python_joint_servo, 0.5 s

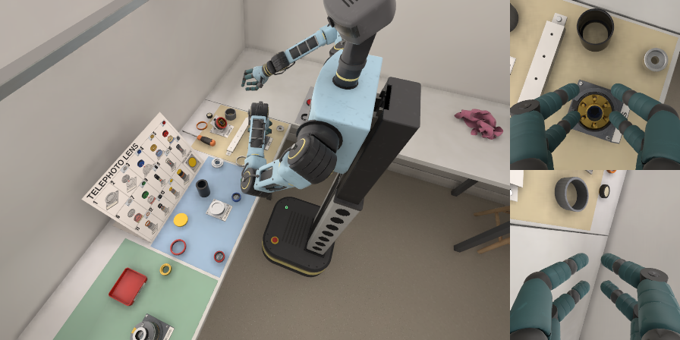R joints 66 88 -94 124 -155 33 -125, 500 -341 160, 74 8 -67, 64 24 73, 13, tips 19 -15 131, 19 14 131, -19 14 131, -19 -14 131. L joints 31 2 -69 95 30 -79 91, 352 -155 68, 13 -40 -91, -95 -30 0, 34, tips 19 25 131, 19 -25 131, -19 -26 131, -19 25 131. Torso joints 785. Base. Camera 70 616 937, 21 -52 -83, -93 -37 0
right.servo_j([1.153, 1.541, -1.648, 2.157, -2.697, 0.578, -2.177])
right.gripper.move(0.013)
right.move_thumb(0.019, -0.015, 0.131)
right.move_index(0.019, 0.014, 0.131)
right.move_middle(-0.019, 0.014, 0.131)
right.move_ring(-0.019, -0.014, 0.131)
left.servo_j([0.545, 0.034, -1.200, 1.656, 0.524, -1.371, 1.580])
left.gripper.move(0.034)
left.move_thumb(0.019, 0.025, 0.131)
left.move_index(0.019, -0.025, 0.131)
left.move_middle(-0.019, -0.026, 0.131)
left.move_ring(-0.019, 0.025, 0.131)
torso.move(0.785)
base.move(0.000, 0.000, 0.000)

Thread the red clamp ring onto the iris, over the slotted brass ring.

right.servo_j([1.154, 1.541, -1.648, 2.158, -2.697, 0.580, -2.177])
right.move_index(0.019, 0.015, 0.131)
right.move_middle(-0.019, 0.015, 0.131)
right.move_ring(-0.019, -0.015, 0.131)
left.servo_j([0.505, 0.192, -1.082, 1.857, 0.579, -1.505, 1.679])
left.gripper.move(0.062)
left.move_thumb(0.019, 0.039, 0.131)
left.move_index(0.019, -0.038, 0.131)
left.move_middle(-0.019, -0.039, 0.131)
left.move_ring(-0.019, 0.039, 0.131)
